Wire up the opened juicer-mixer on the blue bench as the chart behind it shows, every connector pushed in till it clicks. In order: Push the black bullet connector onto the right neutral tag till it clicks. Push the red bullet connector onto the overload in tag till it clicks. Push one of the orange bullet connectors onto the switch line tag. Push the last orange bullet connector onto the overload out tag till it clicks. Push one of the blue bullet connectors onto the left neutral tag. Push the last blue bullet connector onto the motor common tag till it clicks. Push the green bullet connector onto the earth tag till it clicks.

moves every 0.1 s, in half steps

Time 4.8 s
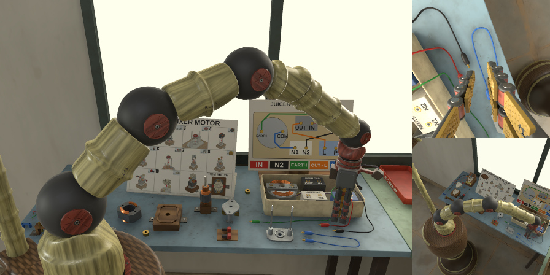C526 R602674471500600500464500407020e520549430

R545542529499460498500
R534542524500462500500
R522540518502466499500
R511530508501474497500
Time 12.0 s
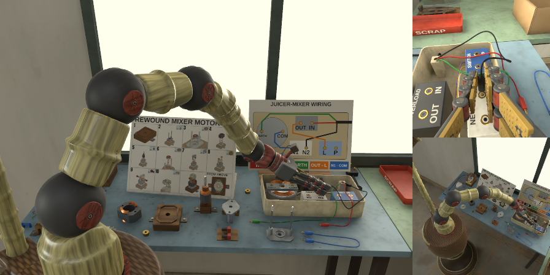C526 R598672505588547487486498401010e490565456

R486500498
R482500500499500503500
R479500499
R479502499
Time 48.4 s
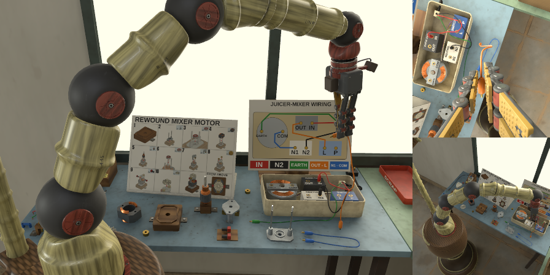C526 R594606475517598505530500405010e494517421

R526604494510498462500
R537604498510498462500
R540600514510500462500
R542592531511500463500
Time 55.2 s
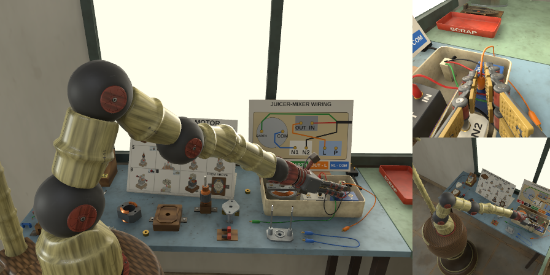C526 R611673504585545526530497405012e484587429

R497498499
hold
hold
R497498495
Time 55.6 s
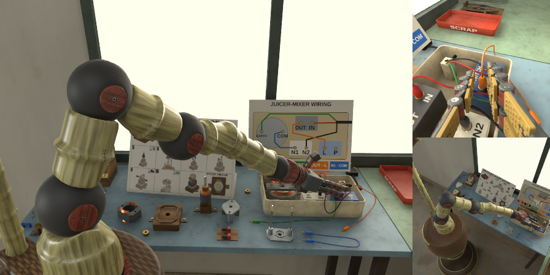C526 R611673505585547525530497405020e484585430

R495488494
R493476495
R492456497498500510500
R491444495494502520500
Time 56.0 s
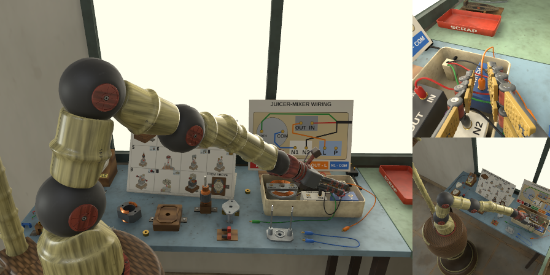C526 R610668504582551525530498405021e484580429

R496430495492502528500
R495434494490502534500
R498450481490502534500
R501480464491502536500
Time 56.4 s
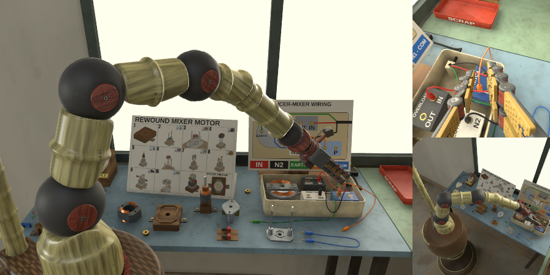C526 R609658502569569520529498404020e493551434

R504502449491502536500
R511510444490502534500
R510520442490502534500e560484500
R510528442490502534500
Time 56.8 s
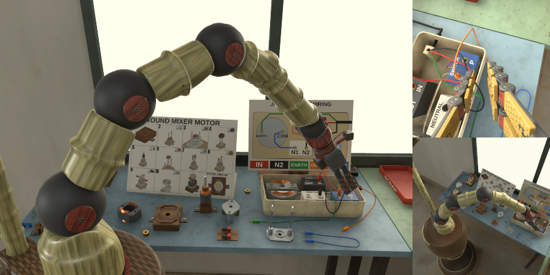C526 R612661490550585513528498404021e506537435

R509536449491502536505
R508548461490502538500
R508560470490500538500
R508564474491500536500
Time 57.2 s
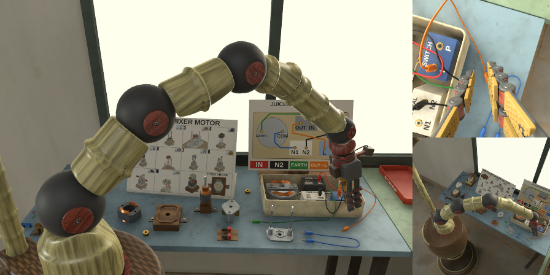C526 R614672483526596507528499404022e517547434

R506562480491502533500
R504554485491502533500
R500544491492502528500
R500532496494502520500
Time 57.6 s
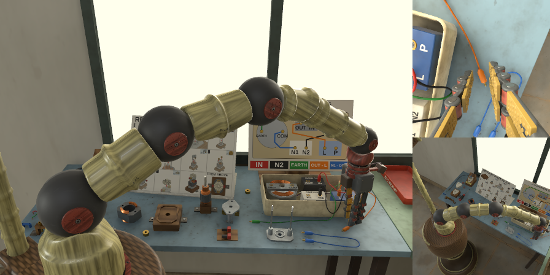C526 R615684480503600500527500404026e528566436

R496520497498500510500
R496506497500500504500
hold
hold
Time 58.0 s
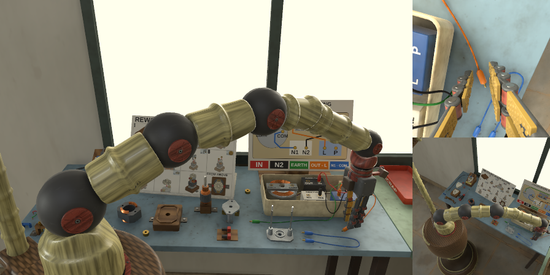C526 R615686480499600500526500404026e530572436

hold
R498506501
R498516501
R497524499
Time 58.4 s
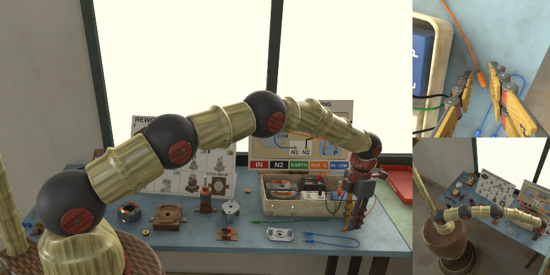C526 R616689480499600500526500404026e530574436

R497522499499500498475
R497516499
R496508500
R495504498
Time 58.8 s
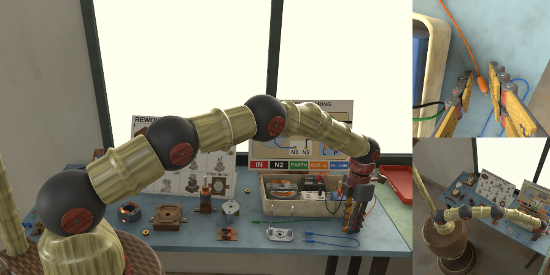C526 R616692481500600500527500404023e531577437

hold
hold
R496502497500500500500
hold
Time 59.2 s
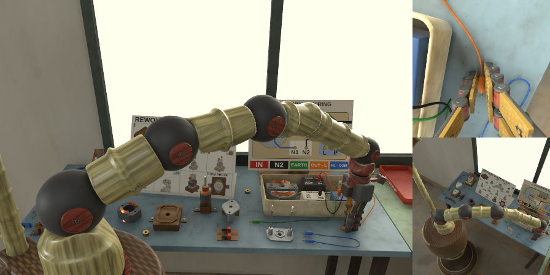C526 R615692481500600500526500404010e531577437

hold
R496484497500500496500
R495462498502500490500
R491428509505502478500
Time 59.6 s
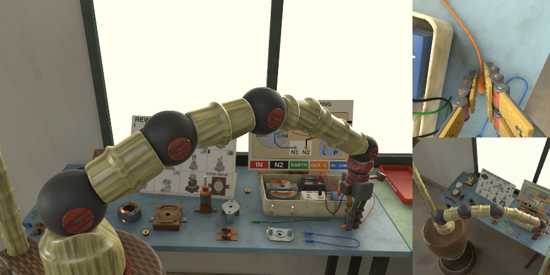C526 R616688481505600501526500403010e529572436

R484404521507504468500
R477394535509504463500
R473396546509504463500
R474404552508504461500
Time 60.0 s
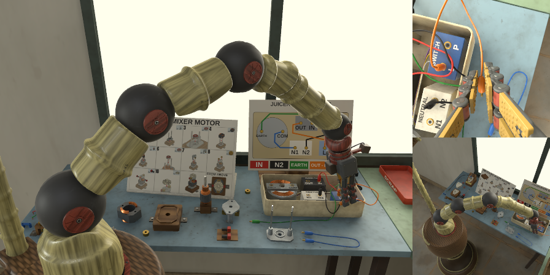C526 R611667488532595507523499403010e516547436

R473412560508506461500
R469430573508506461500e440458533
R462448587506504462500
R459474595506504462500
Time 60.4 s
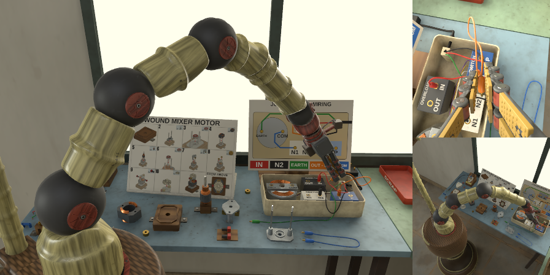C526 R605655504557582509519498402010e502536441

R458496598506504462500
R460512597508504461500
R461522594508504461500
R469538573508506461500
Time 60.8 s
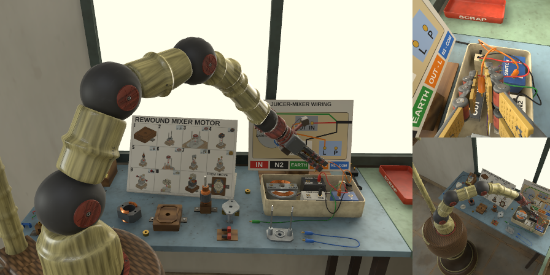C526 R597659524577563510516497401010e491547452

R477548549506504462500
R488548521505502469500
R495538504504502480500
R502520495504502489500
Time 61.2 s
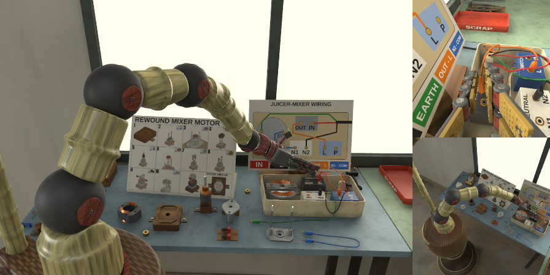C526 R594668529587548510513497401010e487564458

hold
hold
hold
R498498496
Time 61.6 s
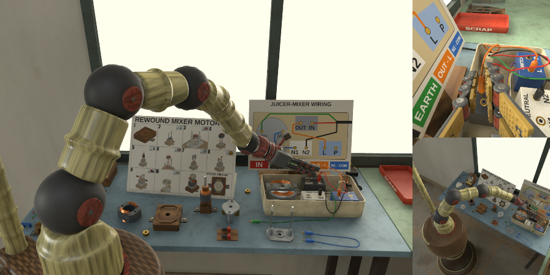C526 R595668529588547510513498401010e487566458

hold
R500498496
R504498494
hold
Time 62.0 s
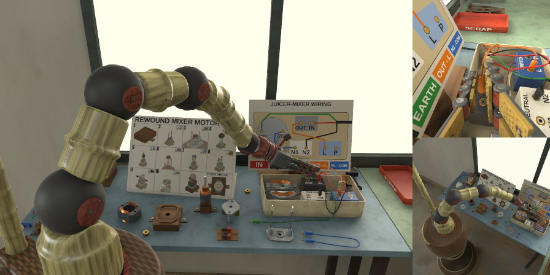C526 R595669529588547510513498401010e487566458

hold
R498496496
hold
R498498496
R497502495
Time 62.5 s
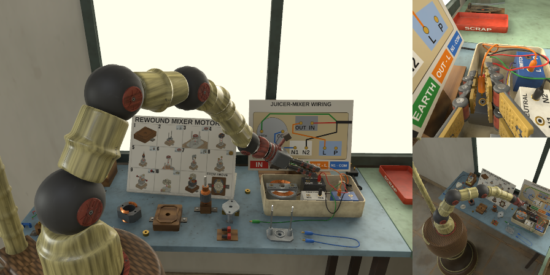C526 R595669529588547510513498401010e487566458

R495506494
R493506495
R494506496
R495504498
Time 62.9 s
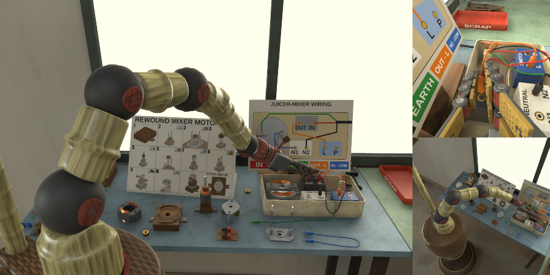C526 R594671528588547510513498401010e487567458

R494506496
R491502495
R488502494
R484502494499500503500
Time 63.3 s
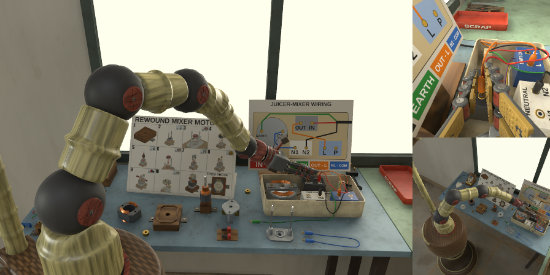C526 R593671528588546510513498401010e486567459

R481502493
R481504493
R481506493
R484508494
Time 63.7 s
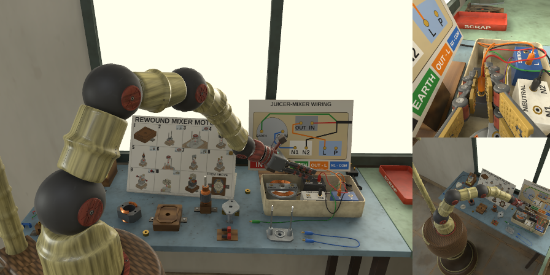C526 R591670528589545510513498401010e485566458

R487510495
hold
hold
R493510495
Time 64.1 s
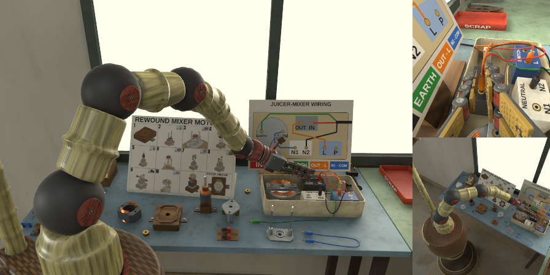C526 R590670528589545510512497401010e485566459

hold
R493508495
R490504494
hold
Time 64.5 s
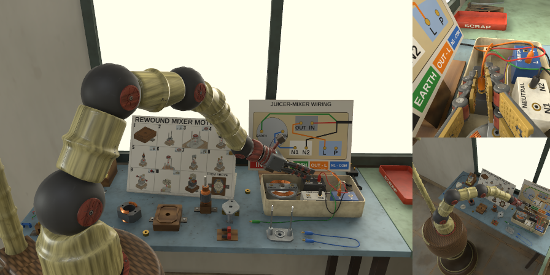C526 R590670528589545510513497401010e485566458

R493508495
R495514494
R497520493
R498526492
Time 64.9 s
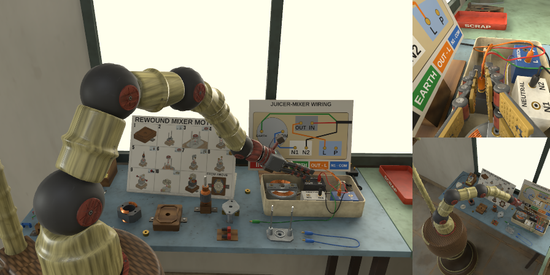C526 R589671527588545510513498401011e485567459

R500528491
R502528490
hold
R502530490
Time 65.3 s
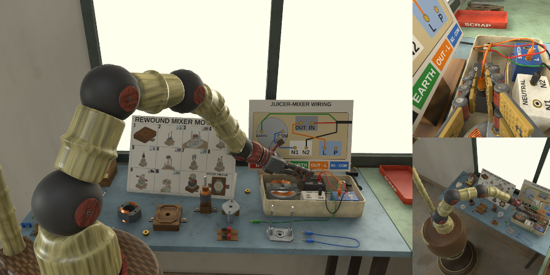C526 R590672527589545511513498401011e485568459

hold
R497522490
hold
hold
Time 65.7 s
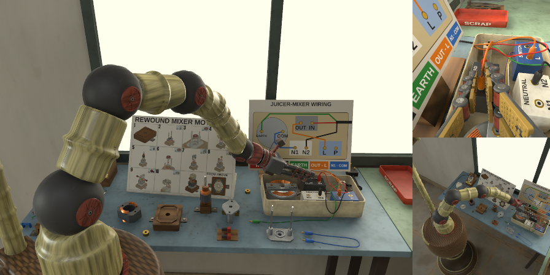C526 R590673528589545510513498401010e485569459

R497508493498500505510
R498500496
R498500496499500503500
hold
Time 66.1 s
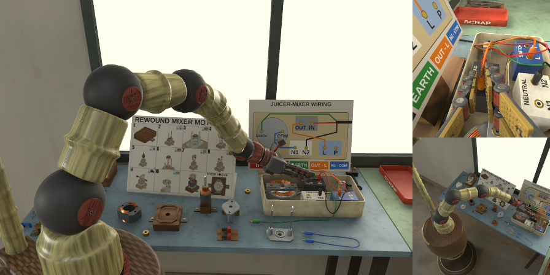C526 R590673528588546510513497401011e485568459

hold
R499500494
hold
R499496494
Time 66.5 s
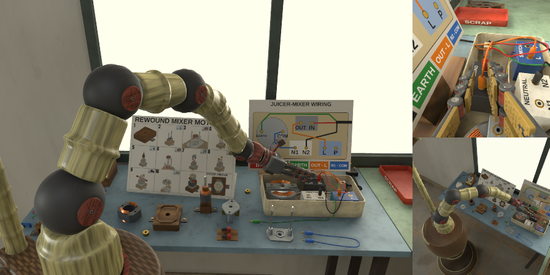C526 R590673528588546510513497401020e485568459

R497482493
R493462495500502504500
R489432496499504516500
R489416490498508528500
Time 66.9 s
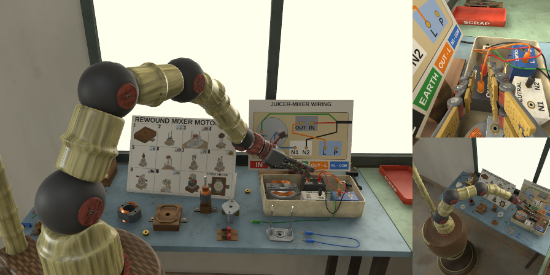C526 R588665527585553508511497401020e484560458

R489426463497510535500
R488456433498512537500
R490490410499512538500
R492510400499512538500e527458458
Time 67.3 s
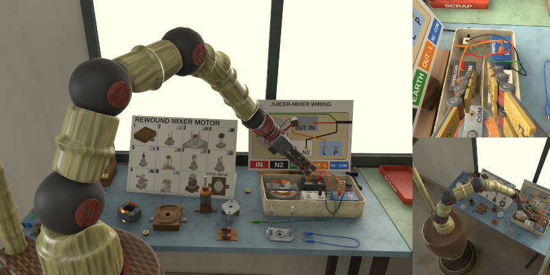C526 R585658513569573502504498400021e485542451

R492516395499512538500
R491510393500512538500
R491508393500510538500
R491514393500510538500
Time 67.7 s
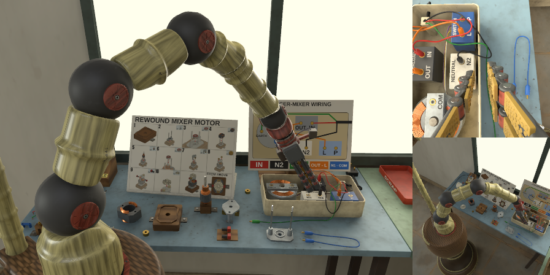C526 R583661492548588498497499400021e491532441

R493530397503512539500
R493544401503512539500
R492562410503512539500
R493568421504510536500
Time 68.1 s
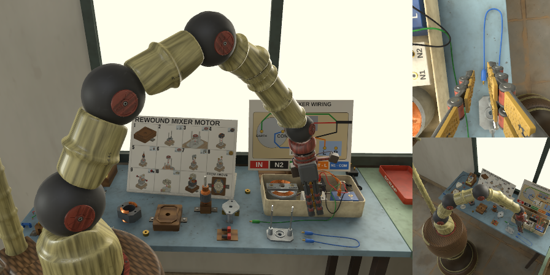C526 R582672473522598497489500401021e501531433

R496570436505510533500
R496564451504510531500
R496550473503508525500
R497534490502504514500
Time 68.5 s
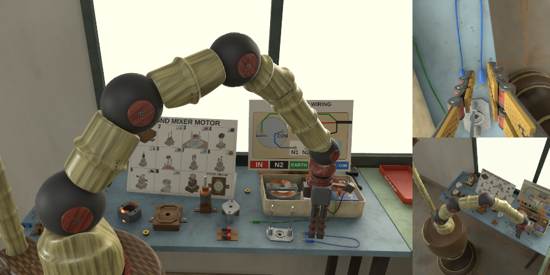C526 R582684465501600500483500401021e513541429

R497516499501502506500
hold
hold
hold
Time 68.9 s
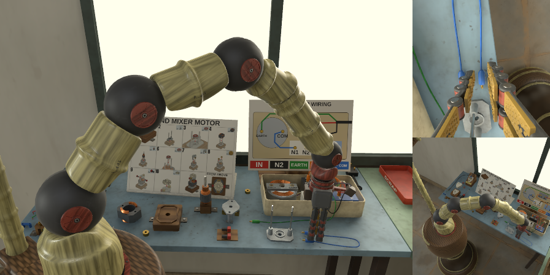C526 R582686465500600500483500402021e515544429

hold
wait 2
R496496502
hold
hold
